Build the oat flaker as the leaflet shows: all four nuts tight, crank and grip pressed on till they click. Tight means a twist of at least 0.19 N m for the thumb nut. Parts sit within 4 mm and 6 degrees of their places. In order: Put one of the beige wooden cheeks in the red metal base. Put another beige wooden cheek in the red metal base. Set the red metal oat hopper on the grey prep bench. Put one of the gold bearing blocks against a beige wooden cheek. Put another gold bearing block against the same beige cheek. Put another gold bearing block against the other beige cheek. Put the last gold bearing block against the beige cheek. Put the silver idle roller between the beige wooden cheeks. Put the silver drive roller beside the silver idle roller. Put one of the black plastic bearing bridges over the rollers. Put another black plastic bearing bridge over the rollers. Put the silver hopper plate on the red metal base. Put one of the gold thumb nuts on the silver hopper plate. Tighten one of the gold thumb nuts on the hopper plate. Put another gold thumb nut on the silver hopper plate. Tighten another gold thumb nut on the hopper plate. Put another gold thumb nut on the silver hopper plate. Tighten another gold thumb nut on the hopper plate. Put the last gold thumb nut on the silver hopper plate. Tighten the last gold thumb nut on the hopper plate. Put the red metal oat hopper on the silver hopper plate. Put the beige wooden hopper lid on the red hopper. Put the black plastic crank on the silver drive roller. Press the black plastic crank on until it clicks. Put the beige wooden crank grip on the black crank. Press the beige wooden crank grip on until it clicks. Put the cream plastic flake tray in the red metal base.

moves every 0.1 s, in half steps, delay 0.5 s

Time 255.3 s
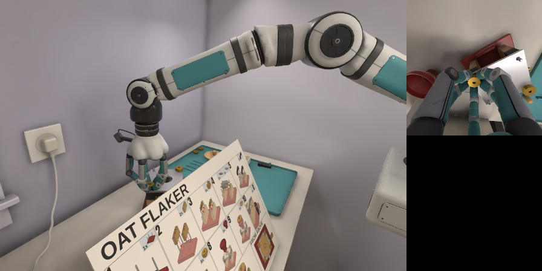C521 R468588385500600500599500514023t500480647i519494647m511516646r488515648l481494647e565493374

R502496501500494500500t500498500i502499500m501501501l498500500
R502496501500468500500r500501500
R504498499500438500500
R504498499499412502500
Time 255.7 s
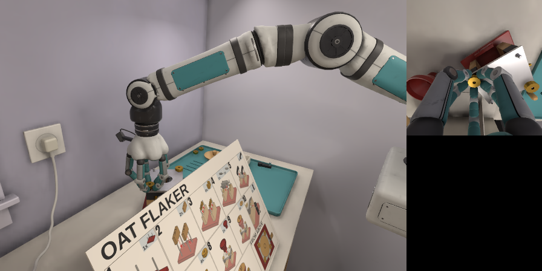C521 R468588385500600500599500513028t500477647i521493646m513518646r487517647l479493646e564494374

R502496501499400502500
R502496501500394500500
R504498501500392500500
R504498499499392502500
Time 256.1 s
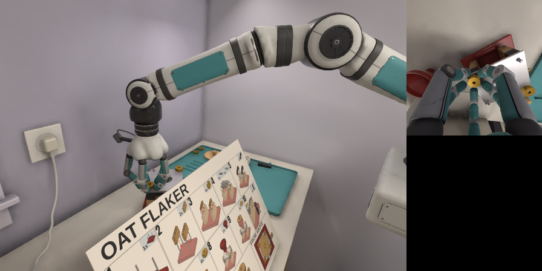C521 R468588385501600500593500536033t500475647i523492646m514520647r485519647l477493646e564494374

R502496501499394502500
R502498501500394500500
R504498501500394500500
R504498499500392500500
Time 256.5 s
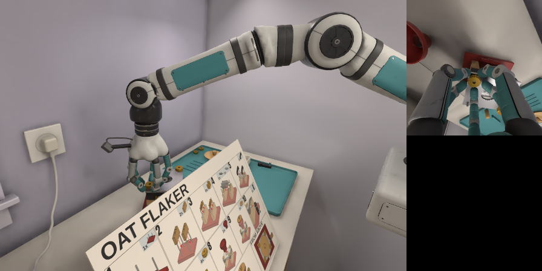C521 R468588385500600500542500591033t500475647i523492646m514519647r486519647l477493646e564494374

R502496501500392500500
R502498501500394500500
R502498501499394502500
R504498499499392502500
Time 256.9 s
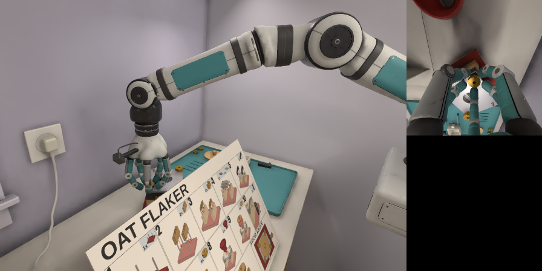C521 R468589385500600500465500594033t500475647i523492646m514519647r486519647l477493646e564494374

R504496499500392500500
R502496499500394500500
R502498501500394500500
R504498501500392500500
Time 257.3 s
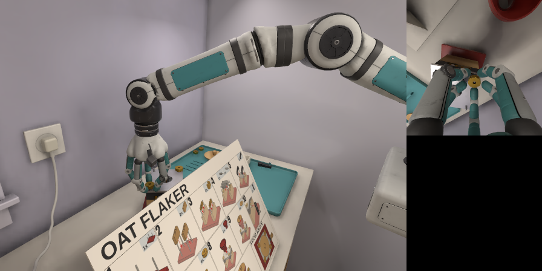C521 R468588385500600500405500532033t500475647i523492646m514519647r486519647l477493646e564494374

R504498501500392500500
R502496499500394500500
R502498499500394500500
R502498501499394502500
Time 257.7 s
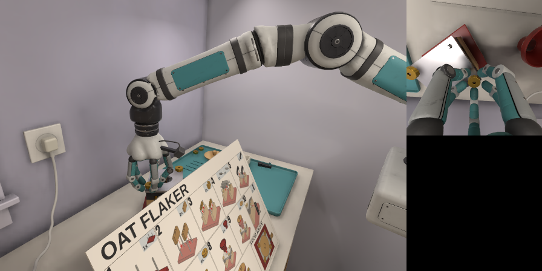C521 R468588385500600500407500464033t500475647i523492646m514519647r486519647l477493646e564494374

R502498501499392502500
R504496501500392500500t500502500m499499500r501499500
R504496499500394500500t500505500i496501501m497496500r503496500l504501501
R502498499500394500500t500505500
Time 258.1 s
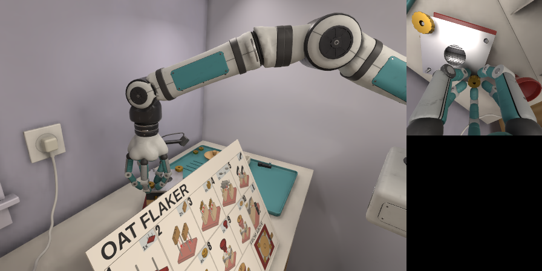C521 R468589385501600500470500405033t500475647i523492646m514519647r486519647l477493646e564494374

R502498501499402502500t500505500i496502500m497496500r503496500l504501500
R504498501499416502500t500505500i494502500m497496500r503496500l506502500
R504496501500446500500t500500499i494502500m500499500r501499500l506502500
Rt500500499l501500499
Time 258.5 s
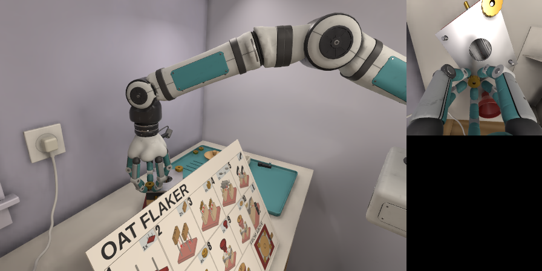C521 R468588385501600500547500412028t500478647i522492647m513518647r487518647l478493647e564494374

R504498499500520500500t500509496i491503494m494491494r507491494l510503494
R504498501499556502500t500517492i481506487m487482487r514482487l520507487
R504498501500584500500t500519490i477508483m485479484r516479484l525508484
R504496499500600500500t500517491i479508486m486481486r514480485l523507485
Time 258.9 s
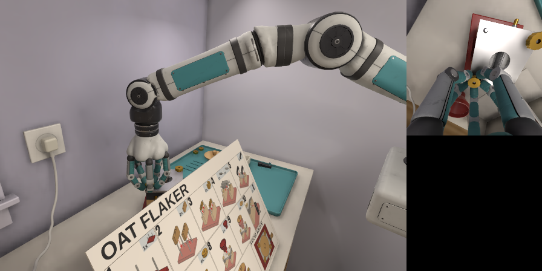C521 R468588385500600500583500445023t500480648i518494648m511516648r488516648l481494648e564494374

R502496499500606500500t500518489i477509484m484479484r515477483l526507483
R502496499500608500500t500520488i474509482m482477482r516475481l528508481
R502496499500608500500t500521487i473510480m482476480r517474479l529509479
R502496501500608500500
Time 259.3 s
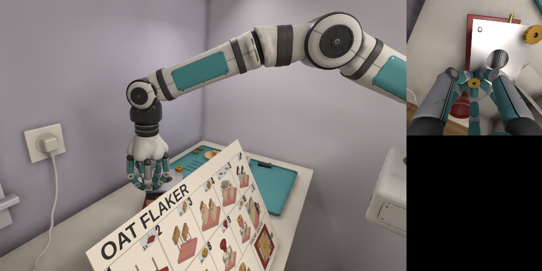C521 R468589385500600500552500414020t500483646i516494646m510514646r490515647l482495647e564494374

R502496501500608500500
R504496501500610500500
R504496501500610500500
R502496501500608500500m481477480r516474479l528509480
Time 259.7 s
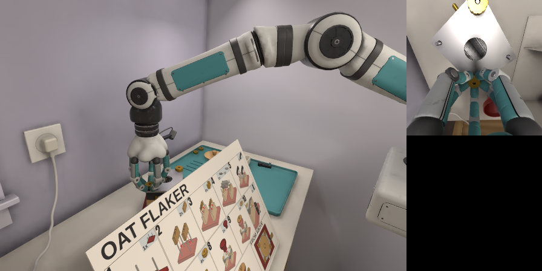C521 R468589385500600500485500401019t500483646i516494646m510514646r490515647l483494646e564494374

R502496501500608500500
R504496501500608500500
R504496501500608500500
R504496501500608500500
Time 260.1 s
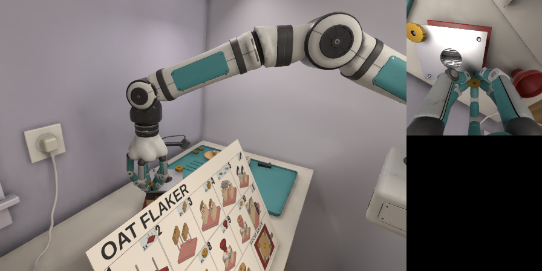C521 R468589385500600500418500443019t500483646i516494646m510514646r490515647l483494646e565494374

R504496501500608500500
R504496501500610500500
R504496501500610500500
R504496501500608500500i474512480m480478480r514473479
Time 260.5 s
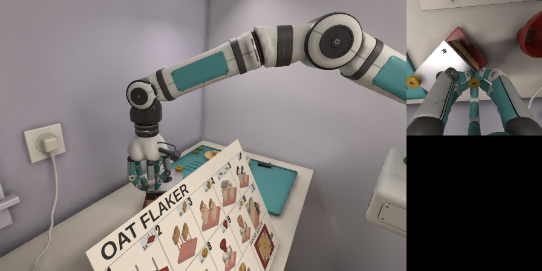C521 R468589385500600500402500519019t500483646i516494646m510514646r490515647l483494646e564494374

R504496501500598500500
R504496501500584500500
R504496501500564500500i474513480m478479480r513472479l529506480
R504496501500548500500
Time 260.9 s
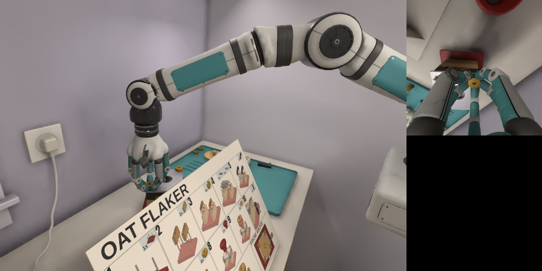C521 R468589385500600500445500584019t500483646i516493646m511514646r491515646l483495646e564494374

R504496501500544500500i475516480m476481479l529503480
R504496501500548500500
R504496501500550500500i476518480m474482479r511471479l530501480
R504496501500550500500i477519481m473484480r510469479l531498480
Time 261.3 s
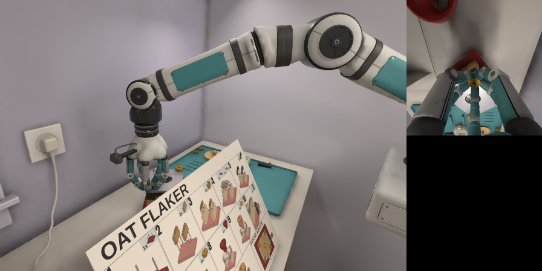C521 R468589385500600500503500600019t500483646i516492646m513512646r491515646l483497646e564494374

R504494501502546501500i479522481r508469479l532495480
R504494499502540501500
R504496499499526502500t501521487i479523481m473484481r507468480l532494480
Rt501521487i479524481m473484480r506468479l532493479
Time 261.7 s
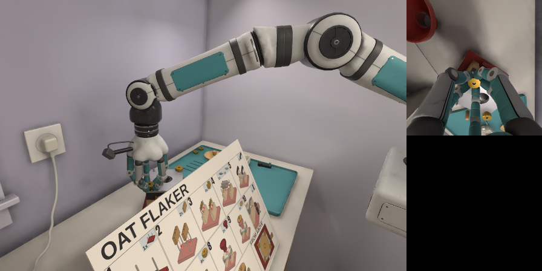C521 R468589385500600500536500593019t500483646i514489646m514511646r493517646l482500646e564494374

R504494501500504500500
Rt501522487i480525480r506468479l532493479
hold
Rt501522487i480525480
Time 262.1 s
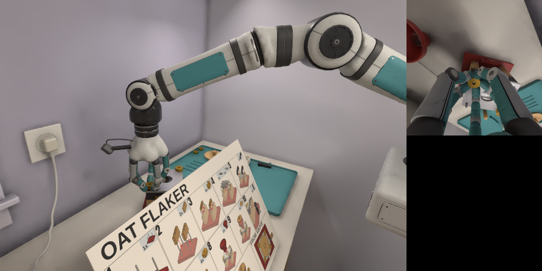C521 R468589385500600500560500580019t500483646i514490646m512512646r493516646l482499646e565494374

R504496499500514500500
R504496499500528500500i479525480m479481481r510470479l532497479
R504496499500540500500
R504496499500548500500
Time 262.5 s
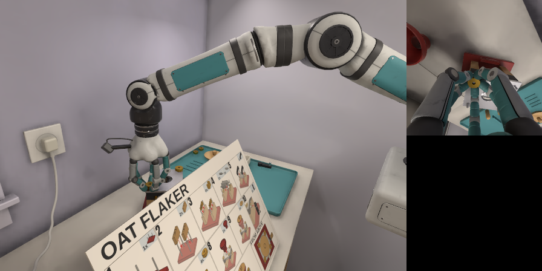C521 R467589385500600500560500580019t500482647i515492646m508515646r489514646l482494646e565494374

R503496497500548500500t500523486i479508485m480481482r511472480l532499479
R499496502502542501500t500524485i483489492m497481490r514483485l529503480
R502498507502526501500t500520487i484485495m505482493r520497491l518520484
hold
